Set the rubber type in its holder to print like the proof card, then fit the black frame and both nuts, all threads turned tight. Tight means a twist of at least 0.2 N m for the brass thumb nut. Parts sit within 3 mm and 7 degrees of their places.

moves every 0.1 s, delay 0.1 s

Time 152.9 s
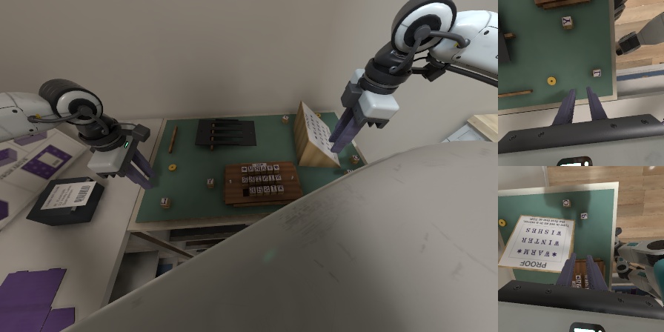C554 R557587328496600502486502401026e627531289 L427609312500600500508500400029e391524248 E472555

R448501548501511503500e460506555
R460502559501511503500e461504542
R476508568502511504500e469504529
R490517572502511504500
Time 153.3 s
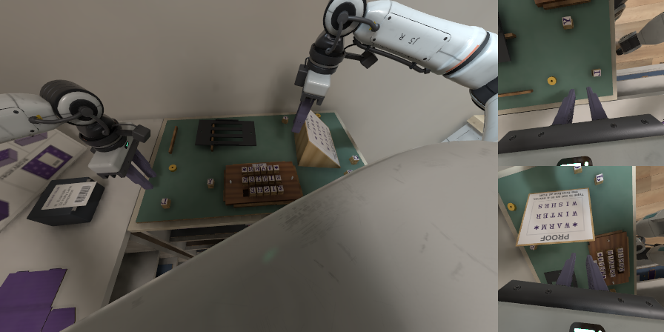C554 R536588350493600504469501405026e609534313 L427610312500600500508500400029e391524248 E472555

R502530574502511504500
R510541573502511503500
R516546568502510503500
R518545559502509502500
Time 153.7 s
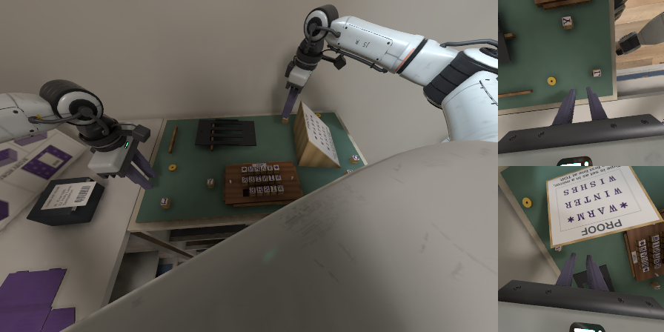C554 R537601381488599505454499411026e597538322 L427610312500600500508500400029e391524248 E472555

R516535541502506501500
R510523522502503501500
R506511510502502500500
hold
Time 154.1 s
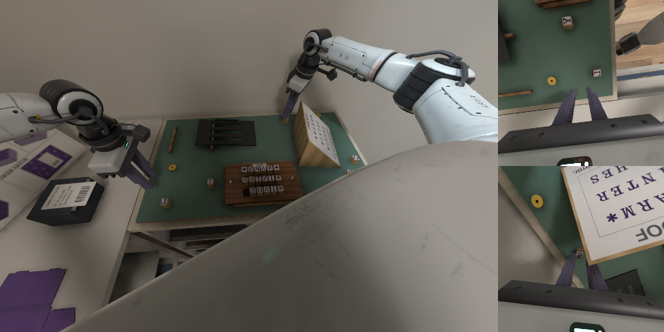C554 R541615396486599507447498415026e588544326 L427610312500600500508500400029e391524248 E472555

hold
hold
hold
hold
R500504501498500496500
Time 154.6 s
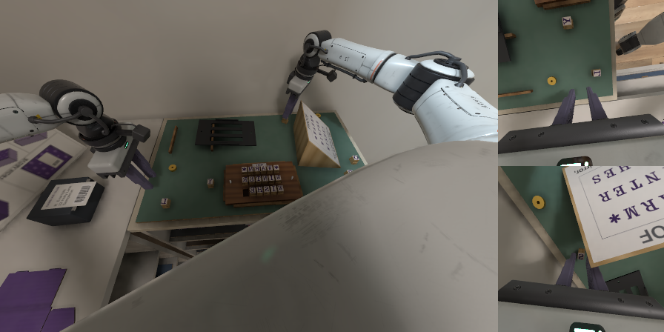C554 R542615396487599508446500416026e588544326 L427610312500600500508500400029e391524248 E472555

R500508501496500493500
R499512501497500494500
R499513501
R500510500
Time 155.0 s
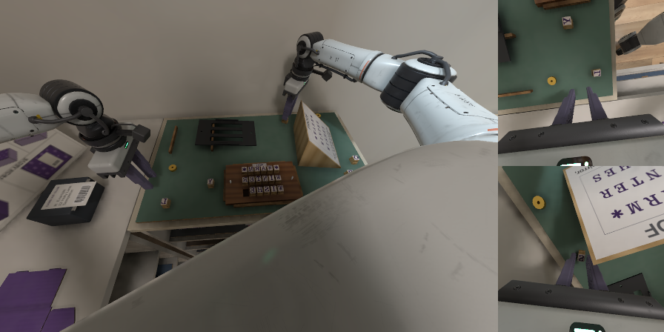C554 R542618397494600504446500416026e582545328 L427610312500600500508500400029e391524248 E472555

R500506500500500500486
hold
hold
R500500500
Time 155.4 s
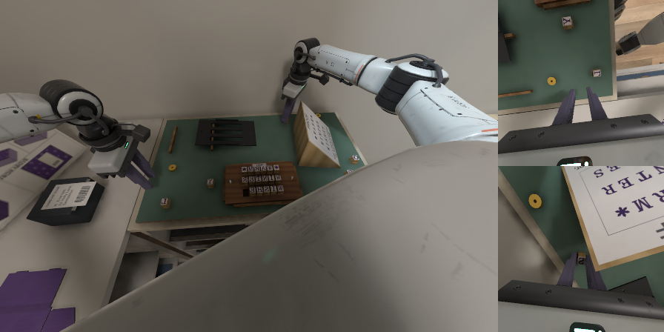C554 R542621397494600504446500416017e581546329 L427610312500600500508500400029e391524248 E472555

R500499500
R500492500
R499483499
R494470491500498500500
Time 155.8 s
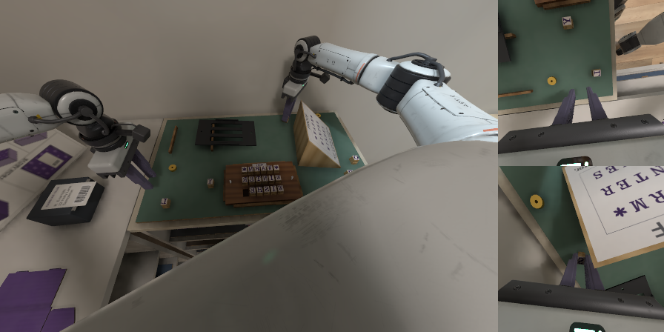C554 R542619397494600504446500416017e581545328 L427610312500600500508500400029e391524248 E472555

R487460480500495500500
R479455463499492500500
R473454447499489500500
R474454436499487500500
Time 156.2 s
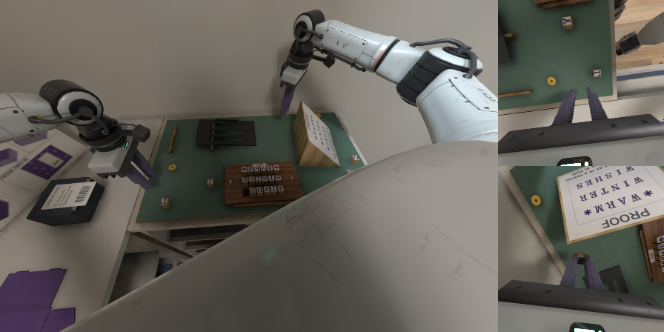C554 R534601385494600504454501411017e587540327 L427610312500600500508500400029e391524248 E472555

R481457429498486500500e521485490
R492468427498485500500e524487487
R503482427498485500500
R517500429498486500500
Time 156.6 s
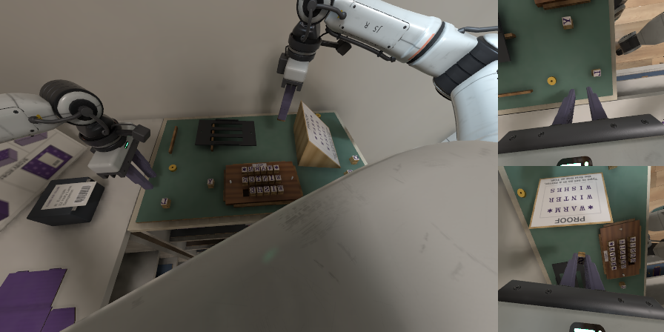C554 R528585355494600504474502403017e598534322 L427610312500600500508500400029e391524248 E472555

R528516432498486500500
R538532437497486500500
R544542443498486500500
R542546454498488500500
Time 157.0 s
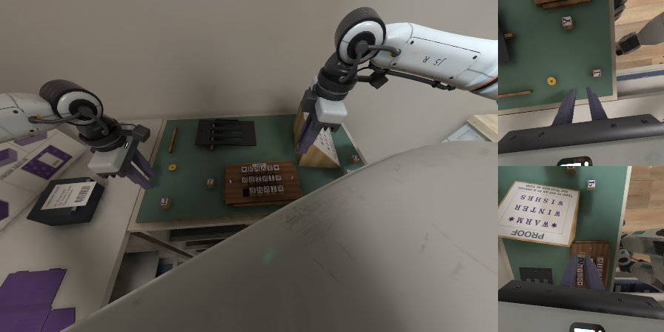C554 R542594326493600502495501400017e615534307 L427610312500600500508500400029e391524248 E472555

R535543466499491500500
R522533481499494500500
R510521492
R503510498
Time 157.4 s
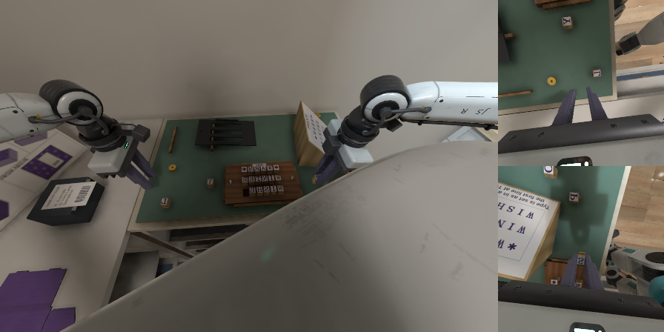C554 R554611314493600499507500400017e628530287 L427610312500600500508500400029e391524248 E472555

R500503500
hold
hold
hold
R500505500
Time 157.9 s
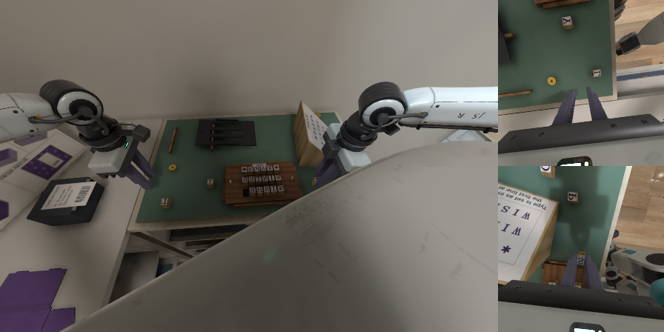C554 R555612313493600499507500400017e628530287 L427610312500600500508500400029e391524248 E472555

R501512500
R501517500
R500519500
R500515500
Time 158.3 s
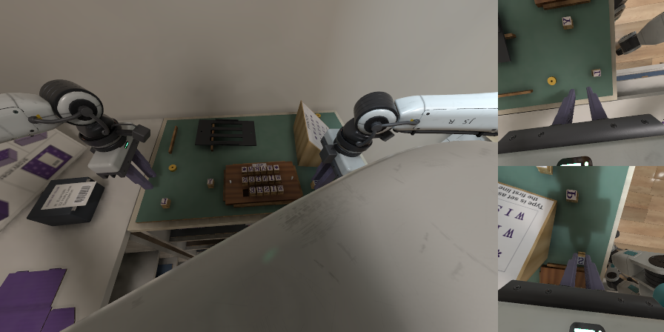C554 R555618313493600499507500400017e627530288 L427610312500600500508500400029e391524248 E472555

R500508500500500500510
R500503500500500500509
hold
hold
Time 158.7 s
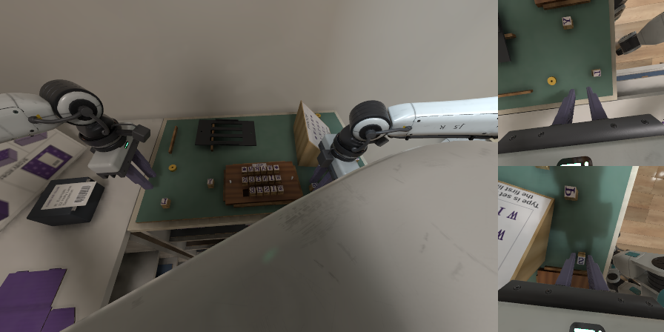C554 R555621313493600499507500400027e627531289 L427610312500600500508500400029e391524248 E472555

R500499500
R500492500501498500500
R500485500501494500500
R500484500501482499500
R500486500502469499500
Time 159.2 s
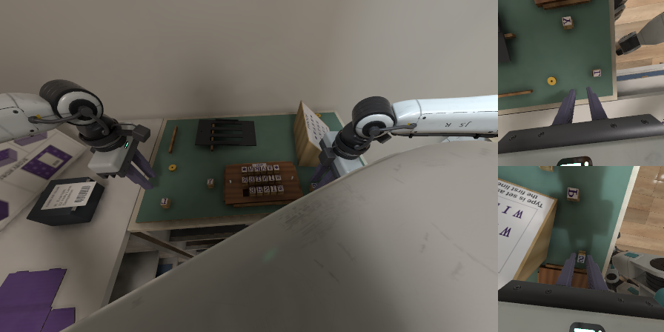C554 R555618313493600500511501401026e627530288 L427610312500600500508500400029e391524248 E472555

R500491500502457498500
R500497500502449498503
R499500500502446498500
R500501500502447498500
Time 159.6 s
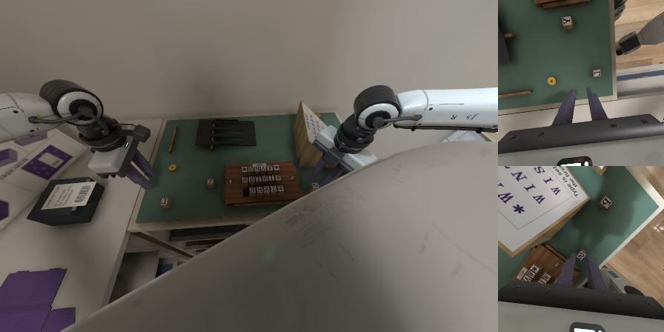C554 R555614313496600499567502425026e627530289 L427610312500600500508500400029e391524248 E472555

R500501500501449498500
R500501500501455498500
R500503500501469498500
R500504500500483499500
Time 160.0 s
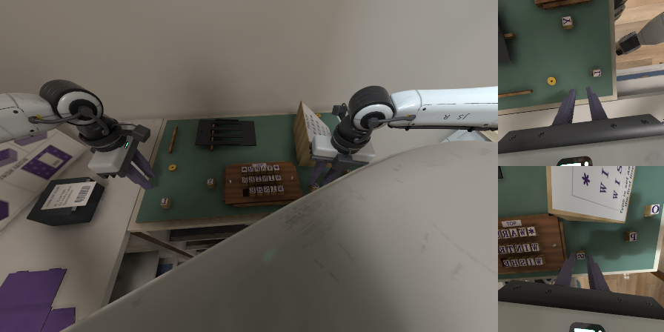C554 R555614313499600500600501492029e626531291 L427610312500600500508500400029e391524248 E472555

R500503500500493500500
hold
hold
hold
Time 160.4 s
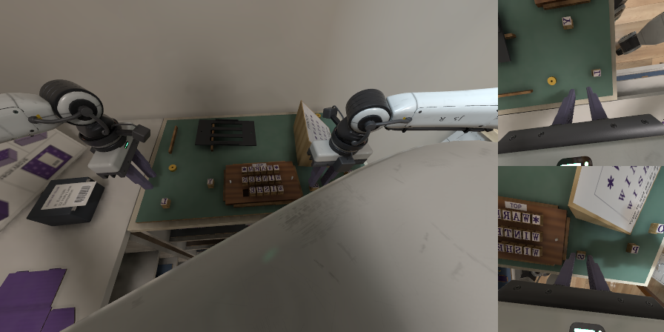C554 R555615313500600500600500508029e625531292 L427610312500600500508500400029e391524248 E472555

hold
R500504500
R500508500
R500511499500499500500
R500512499
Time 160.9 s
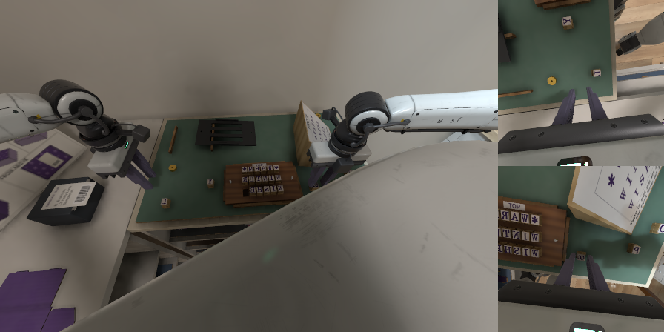C554 R555617313500600500600500507029e625532293 L427610312500600500508500400029e391524248 E472555

R499509500
R500505500500500500484
R500502500
R500501500
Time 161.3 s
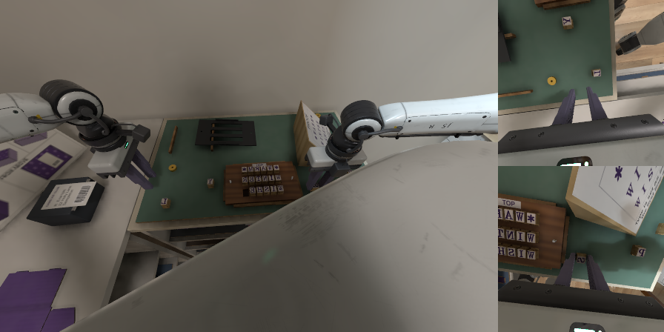C554 R555621313500600500600500508029e625533294 L427610312500600500508500400029e391524248 E472555

hold
hold
hold
R500499500
R499494500500501500504
